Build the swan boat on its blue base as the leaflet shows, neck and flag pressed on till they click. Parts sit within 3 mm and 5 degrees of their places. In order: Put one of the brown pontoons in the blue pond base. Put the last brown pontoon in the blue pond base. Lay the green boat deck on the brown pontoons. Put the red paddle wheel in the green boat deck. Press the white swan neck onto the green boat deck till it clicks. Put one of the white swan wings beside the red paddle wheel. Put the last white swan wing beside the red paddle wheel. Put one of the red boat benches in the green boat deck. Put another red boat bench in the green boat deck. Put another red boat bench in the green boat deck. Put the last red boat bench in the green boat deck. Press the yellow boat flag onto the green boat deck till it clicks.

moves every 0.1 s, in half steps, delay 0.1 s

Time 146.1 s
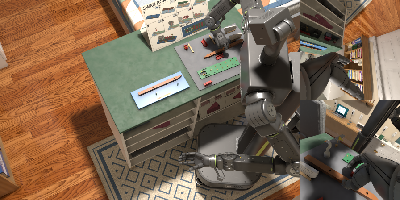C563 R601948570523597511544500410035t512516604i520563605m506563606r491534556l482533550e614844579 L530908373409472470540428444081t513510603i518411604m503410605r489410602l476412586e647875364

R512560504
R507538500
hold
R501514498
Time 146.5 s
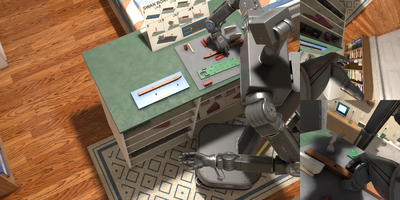C563 R603957571523597511544500410035t512515604i520563605m505563606r491534556l482533550e614853576 L530908373409472470540428444081t513510603i518411604m503410605r489410602l476412586e647875364

hold
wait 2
Rt501505500i500495500m500494500
hold
Rt500505500i500495500m500494500
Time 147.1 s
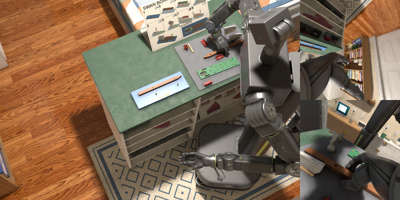C563 R603957571523597512544500410033t512516604i520562605m505562606r491534556l482533550e614853576 L530908373409472470540428444081t513510603i518411604m503410605r489410602l476412586e647875364

Rt500504500i500495500m500494500
Rt500503500i500495500m500494500
Rt500504500i500495500m500494500
Rt500504500i500494500m500494499
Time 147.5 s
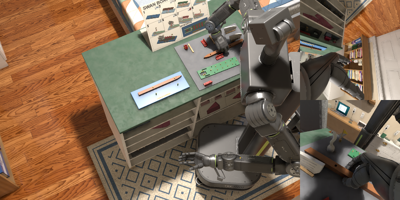C563 R603957571523597512544500410020t513522604i520555605m505554606r491534556l482533550e614853576 L530908373409472470540428444081t513510603i518411604m503410605r489410602l476412586e647875364

Rt500504500i500494500m500498499
Rt500499500i500494500
Rt500505499i500498499m500497499
Rt501510497i499497498m500495498r500500498l501500498e510506497
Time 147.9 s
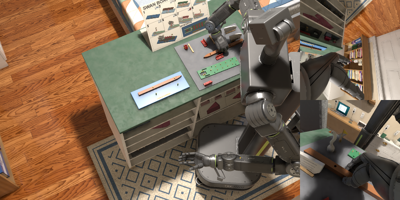C563 R603957571523597512544500410015t513522605i520550606m505551605r491534556l482533550e614853576 L530908373409472470540428444081t513510603i518411604m503410605r489410602l476412586e647875364

Rt501515496i499496498m500494498e516512495
R500502500i499495498r500500497e524508495
R500480500i499494498m500493498l501500498
R500452500m499493497r500500498
